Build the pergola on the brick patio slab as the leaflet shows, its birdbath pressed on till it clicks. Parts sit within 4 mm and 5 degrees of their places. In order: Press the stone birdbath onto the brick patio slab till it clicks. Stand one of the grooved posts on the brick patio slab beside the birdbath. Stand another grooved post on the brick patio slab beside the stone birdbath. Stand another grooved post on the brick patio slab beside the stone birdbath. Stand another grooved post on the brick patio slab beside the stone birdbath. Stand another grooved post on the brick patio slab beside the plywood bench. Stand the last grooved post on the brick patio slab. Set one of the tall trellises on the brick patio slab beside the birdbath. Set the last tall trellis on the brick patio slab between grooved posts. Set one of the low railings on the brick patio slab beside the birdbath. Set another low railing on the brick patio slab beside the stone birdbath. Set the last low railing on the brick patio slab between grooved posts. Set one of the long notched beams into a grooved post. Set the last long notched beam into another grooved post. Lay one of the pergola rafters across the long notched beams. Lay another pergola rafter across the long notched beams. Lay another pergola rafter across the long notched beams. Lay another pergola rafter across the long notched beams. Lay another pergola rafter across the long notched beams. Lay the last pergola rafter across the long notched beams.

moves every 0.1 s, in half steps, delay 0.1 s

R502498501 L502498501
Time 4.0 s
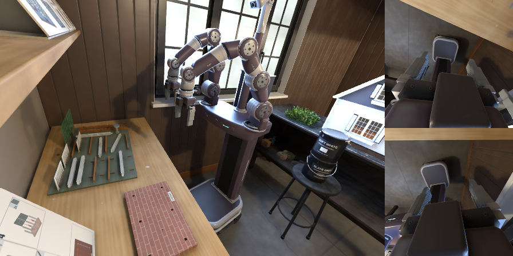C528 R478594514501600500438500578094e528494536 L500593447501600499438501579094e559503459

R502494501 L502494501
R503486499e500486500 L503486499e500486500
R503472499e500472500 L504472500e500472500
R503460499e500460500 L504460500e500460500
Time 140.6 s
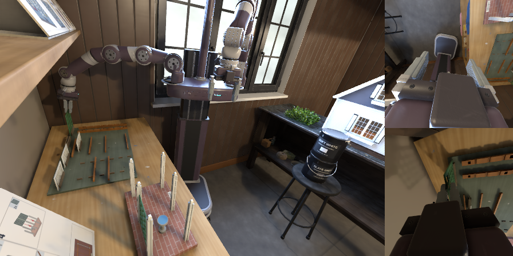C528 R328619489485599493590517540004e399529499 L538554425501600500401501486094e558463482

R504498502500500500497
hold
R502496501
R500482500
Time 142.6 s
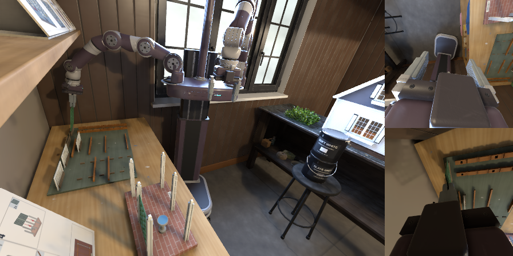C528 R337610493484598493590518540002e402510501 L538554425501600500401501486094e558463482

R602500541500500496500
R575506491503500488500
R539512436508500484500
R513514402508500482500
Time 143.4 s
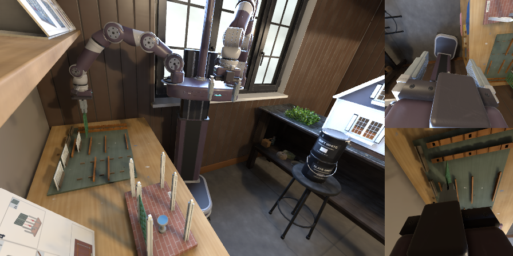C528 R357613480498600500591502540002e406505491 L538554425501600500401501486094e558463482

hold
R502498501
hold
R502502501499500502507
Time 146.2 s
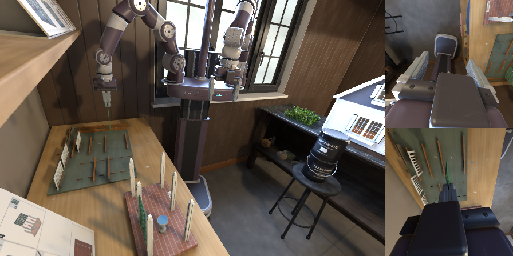C528 R404587457498600503590501544002e439472478 L538554425501600500401501486094e558463482

R566436425501498498500
R566436425501498498500
R566434425501496498500
R564438428
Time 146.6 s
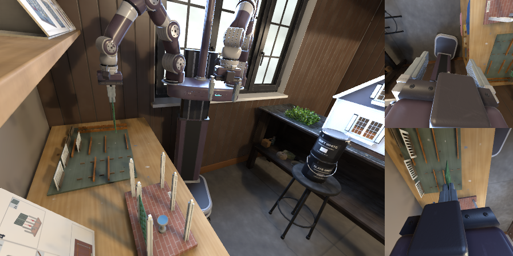C528 R419572439498600505589500546002e453465475 L538554425501600500401501486094e558463482

R555446439500498500500
R541460455
R524476476
R510490493501500498500
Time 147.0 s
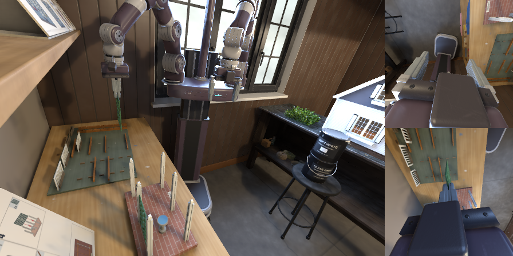C528 R428564428497600505588500547002e458464473 L538554425501600500401501486094e558463482

hold
hold
hold
B506502500
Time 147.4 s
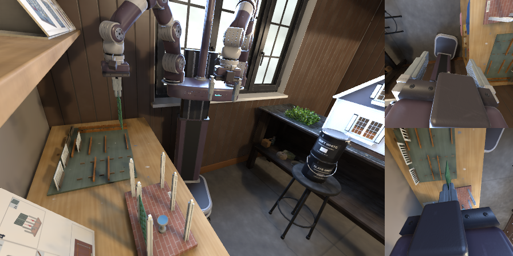C528 R429563427498600506588499547002e458464473 L538554425501600500401501486094e558463482

B516506500
B527510500
B537514500
R507500490 B547517500
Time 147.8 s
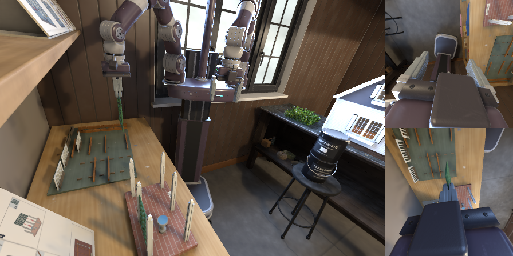C528 R432562421498600505588499547002e464464463 L541553419501600500401501486094e563463473

B555520500
B560522499
B562523499
B562522500
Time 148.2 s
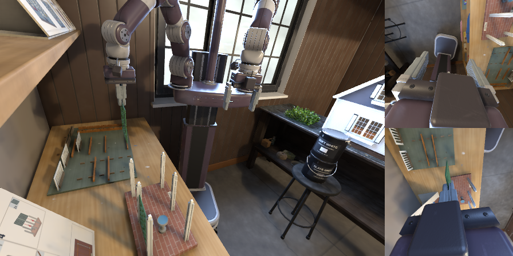C528 R443563401498600506588499547002e472464447 L552554399501600500401501486094e572463456

B560522500
B557521500
B551518500
B542515500
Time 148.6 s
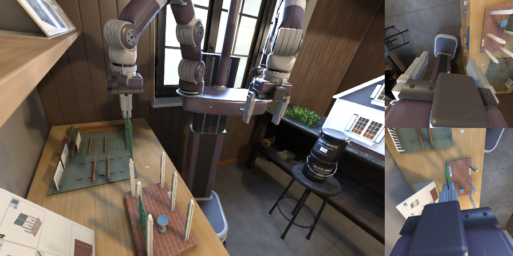C528 R457563374498600506588499547002e487464418 L566554372501600500401501486094e587463428

B532512500
B521508500
B510503500
hold
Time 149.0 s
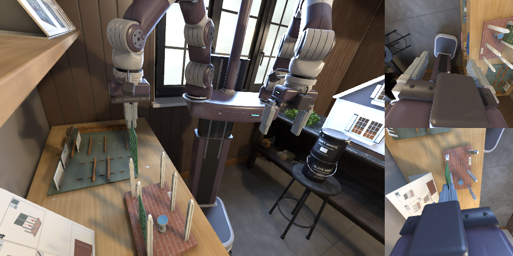C528 R463563363498600506588499547002e492464410 L572554361501600500401501486094e592463419

hold
hold
hold
hold
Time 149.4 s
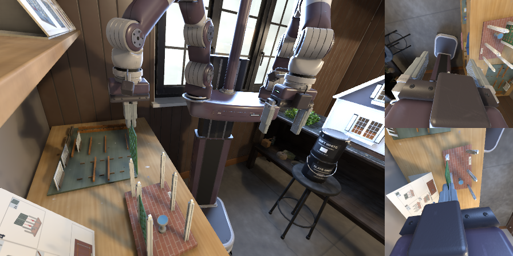C528 R462563364498600505588499547002e492464409 L571553362501600500401501486094e591463419

hold
hold
hold
hold
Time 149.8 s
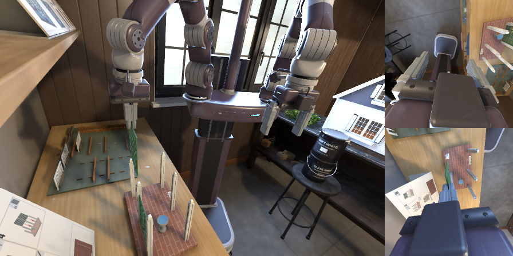C528 R462563363498600506588499547002e492464409 L572554361501600500401501486094e592463419

hold
R503504504
R504510506
R503514508
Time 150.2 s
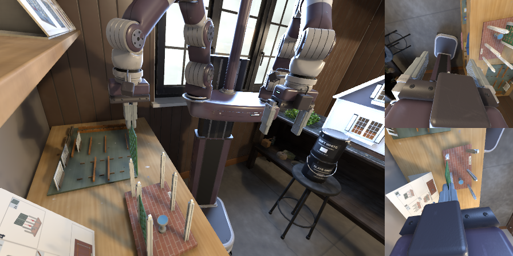C528 R462564364498600506588499547002e492464409 L572554361501600500401501486094e591463418

R503512508
hold
hold
hold
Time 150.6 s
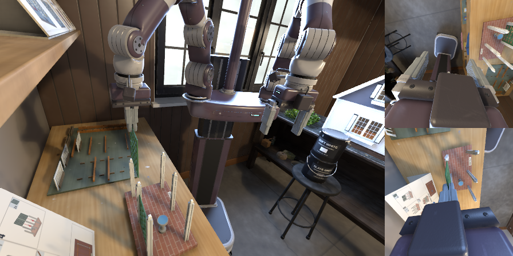C528 R463566365498600506588499547002e491465409 L571554361501600500401501486094e592463419

R503506499
R502512496
R502518496
R502518501
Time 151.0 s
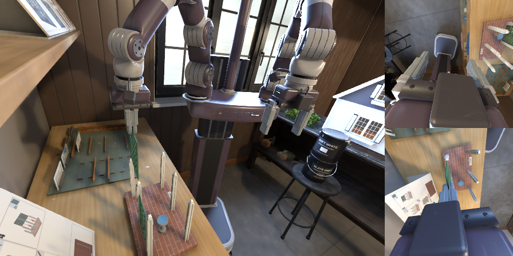C528 R463568364498600506588499547002e491465407 L572554361501600500401501486094e592463419

R503520504
R503518504
R503510504
hold
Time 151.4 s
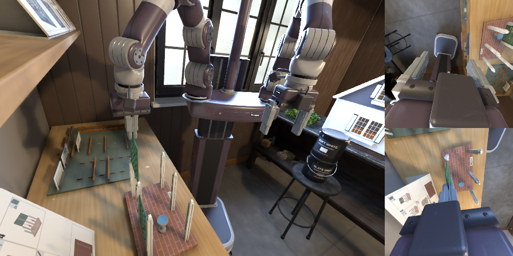C528 R463572364498600506588499547002e490467405 L572554361501600500401501486094e592463419

hold
R502498501
R503500499
R502506501
R502510501
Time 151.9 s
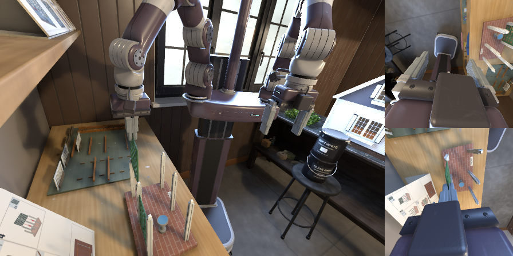C528 R463573363498600506588499547002e490468405 L572554361501600500401501486094e592463419

hold
hold
R503498504
hold
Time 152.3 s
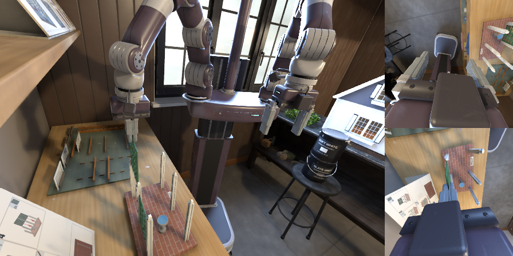C528 R463574363498600506588499547002e489468404 L572554361501600500401501486094e592463419

R500502504
R498516508495500497500
R496536514491500496500
R497552512491500496500
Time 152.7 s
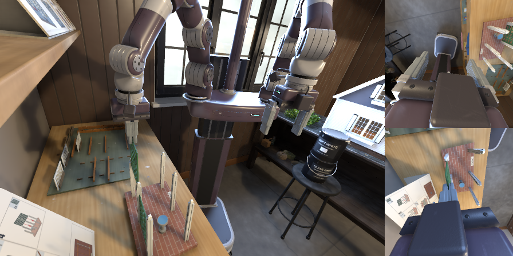C528 R462578365500600503588499547002e488469404 L572554361501600500401501486094e592463419

R500566509
R501584503
R502598501
R504600502
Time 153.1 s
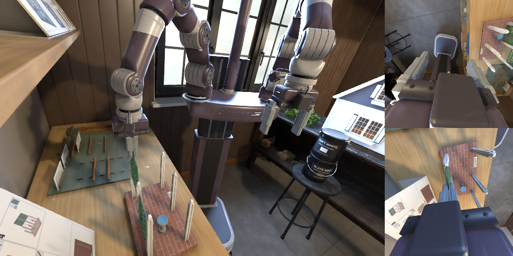C528 R462593365501600501588499547002e484475399 L572554362501600500401501486094e591463418

R504594502
R503576504
R503556504
R502542501
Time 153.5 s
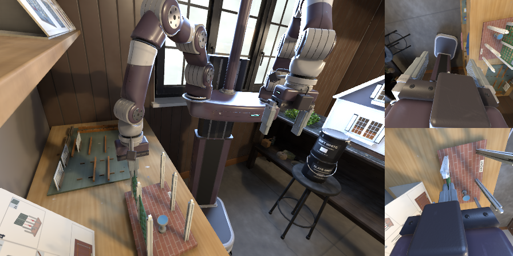C528 R462612365501600501588499547002e478491390 L571554361501600500401501486094e592463419

R502534501
R502518501
hold
hold
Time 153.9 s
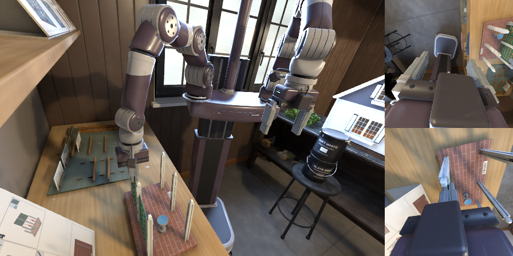C528 R462616365500600501588500547002e477494388 L572554362501600500401501486094e592463419

hold
R502506501501498498512
hold
hold
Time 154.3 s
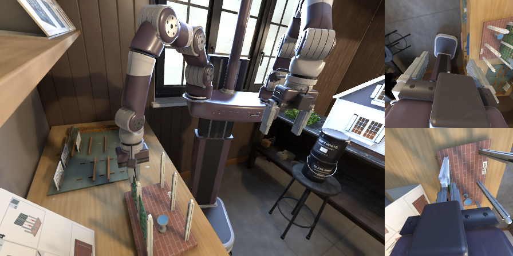C528 R462617365501600501588499548014e476495388 L572554361501600500401501486094e591463418

hold
R503490504
R503470504
R501444503499500502507
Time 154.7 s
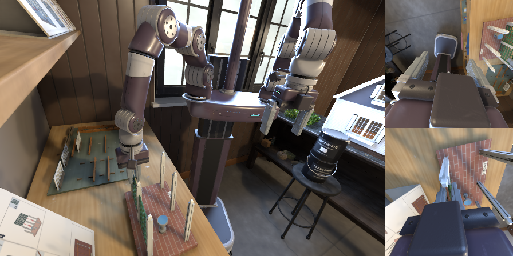C528 R462616365501600501588499548014e476494388 L572554361501600500401501486094e592463419

R499418506
R492406512500502500516
R474406528500502500500
R452418546499502502500
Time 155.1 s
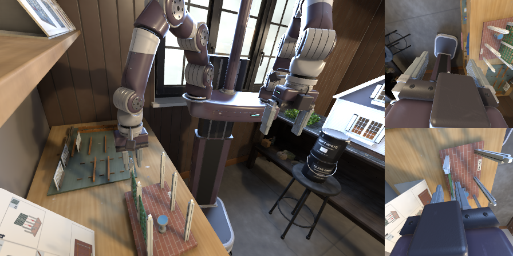C528 R461600366500600500588500547030e480483394 L572554361501600500401501486094e592463419

R431446563498502504500
R418474572498504504500
R413494577500504504500
R413504577500504504500
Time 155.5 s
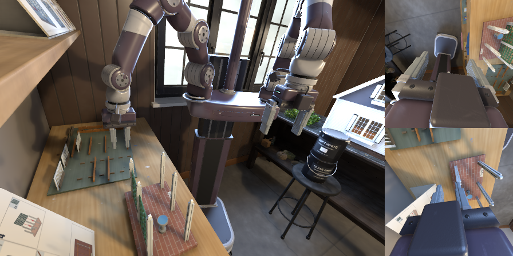C528 R446590379498600498589502545030e476475406 L572554362501600500401501486094e592463419

R416520576499504506500
R419534575499504506500
R426552569499504506500
R427564561498504508500
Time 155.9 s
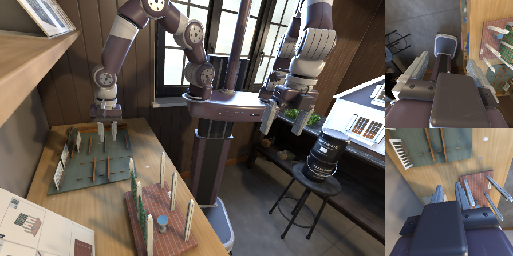C528 R427597395495600497590506542030e463481415 L572554362501600500401501486094e592463418

R428572550
R426572536499502506500
R418560510
R407544485500502504500
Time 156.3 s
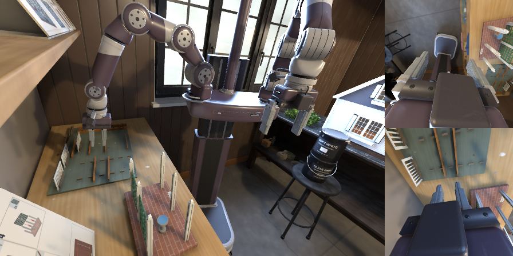C528 R413610402492600496591509541030e453491418 L571554362501600500401501486094e592463419

R402528465
R402524454
R406530452
R415538456
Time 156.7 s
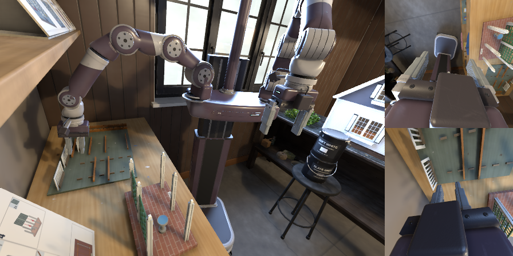C528 R391618392492600497591509540030e442512414 L572554361501600500401501486094e592463419

R433540464
R452534475
R475520488
hold
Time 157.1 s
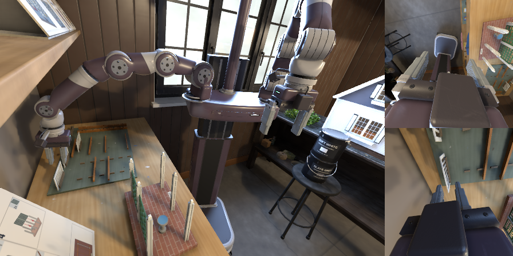C528 R380625387492600497591509540030e439530412 L571554361501600500401501486094e592463419

hold
hold
R496524503499500502488
R491548505
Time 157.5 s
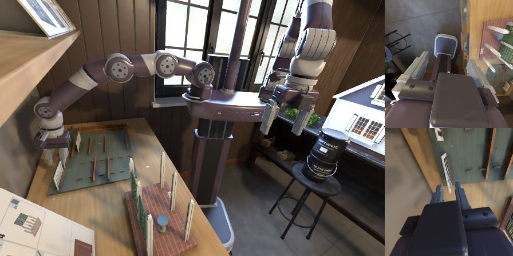C528 R379627386491599496591510540018e439532412 L572554362501600500401501486094e592463419

R491556505498500499500
R495546502
R499526502
R503508504
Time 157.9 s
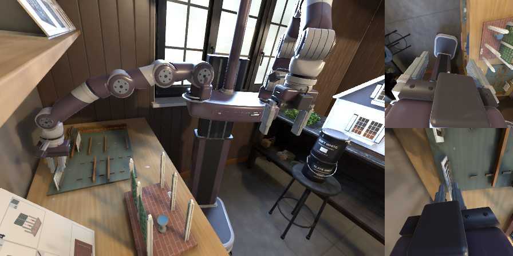C528 R378637387492600496591509540018e439544413 L571554361501600500401501486094e592463419

hold
R504496502500500500482
hold
hold
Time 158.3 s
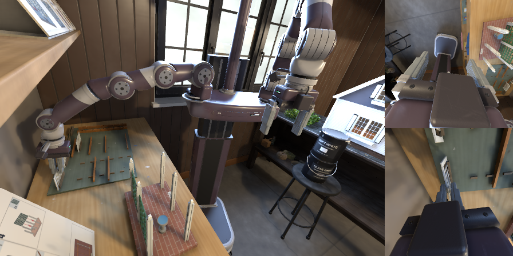C528 R378637387492600496591509540002e439546413 L572554362501600500401501486094e592463419

R501498503
hold
hold
R505474504
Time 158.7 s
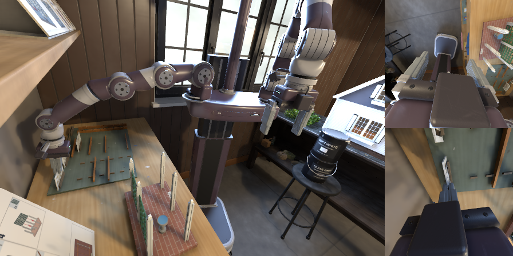C528 R378637387492600496591509540002e439546413 L572554361501600500401501486094e592463419

R508450506
R526434515
R552436526
R576442540
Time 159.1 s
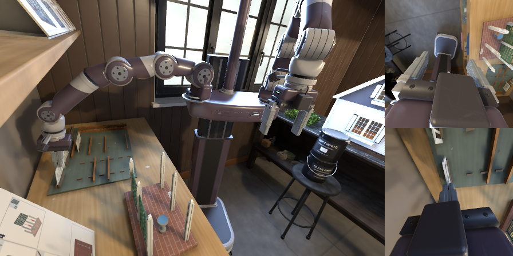C528 R381628388491599495591511540002e438532413 L571554361501600500401501486094e592463418

R590452549
R599464553
R602474552
R603474544502496496500
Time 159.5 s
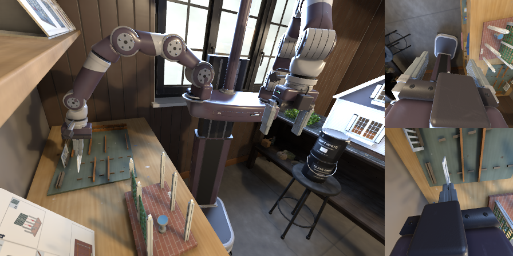C528 R399619398490599495591511540002e444508416 L572554362501600500401501486094e592463418

R603468530502488496500
R595452505504478497500
R583436477504470497500
R572428459504464497500
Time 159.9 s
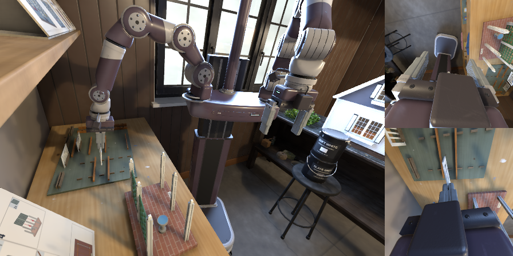C528 R419611402491599495586510550002e453493418 L572554362501600500401501486094e592463418

R567426452504460497500
R563426450504460497500
R561426449502462496500
R562430447502462496500
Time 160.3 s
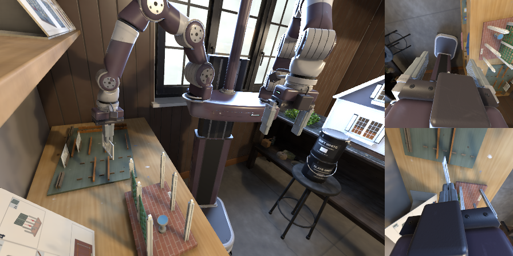C528 R433594390493600495567508574002e469477414 L572554361501600500401501486094e592463418

R566436445504460497500
R569448442504460497500
R572460441503460499500
R576472436501460498500
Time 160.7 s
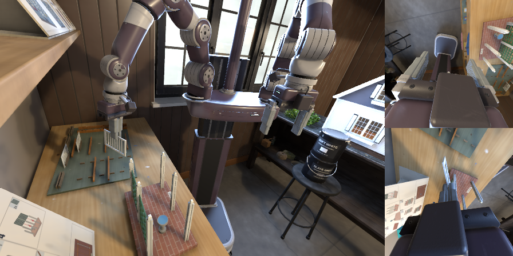C528 R446583378494600496543506590002e480471411 L572554361501600500401501486094e592463418

R580482433501460498500
R580490432503460499500
R583496431503462499500
R584498429503460499500
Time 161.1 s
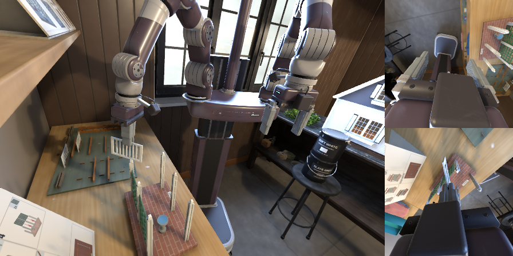C528 R462581364495600497517504599002e489470405 L572554361501600500401501486094e591463419

R584498429501460498500
R583498431500462500500
R583498431500462500500
R583498431502460501500
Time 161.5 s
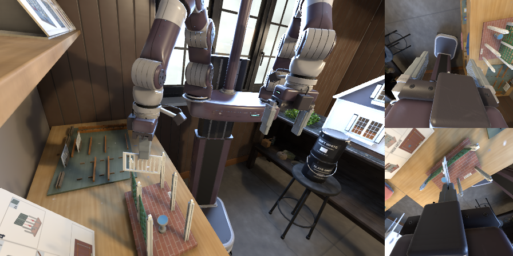C528 R479581349495600497489502599002e497473397 L572554361501600500401501486094e591463419

R583498431502460501500
R580498433500462500500
R573498439500466500500
R558498452500472500500
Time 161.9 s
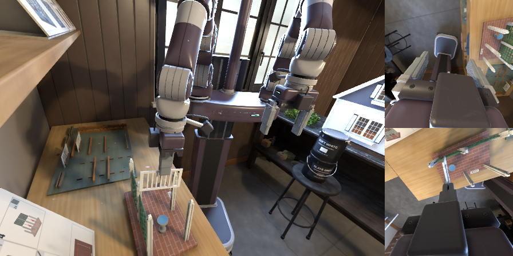C528 R494581335495600498463500593002e504477389 L572554361501600500401501486094e591463419

R541498468500480500500
R525502481500488500500
R516506490500494500500
R508514497
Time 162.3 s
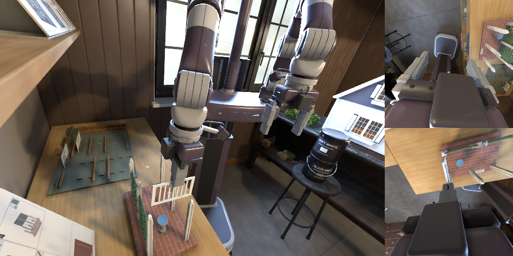C528 R500582330495600498454499589002e507479386 L572554361501600500401501486094e592463419

R504514500498498499500
R502510501
hold
hold
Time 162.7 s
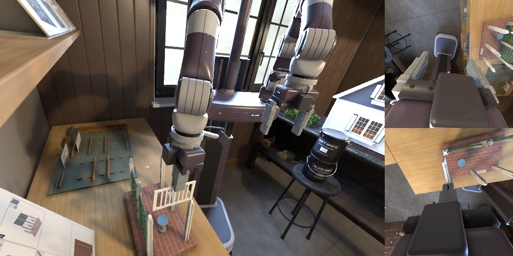C528 R501584330495600497453500588002e507481385 L572554361501600500401501486094e592463419

hold
R498502504
R496510505
R496516505
R498518504
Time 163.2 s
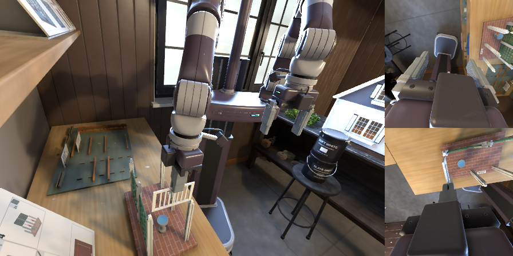C528 R500586330495600497453500588002e507482384 L572554361501600500401501486094e592463419

R501520503
R504518502
R503510504
hold
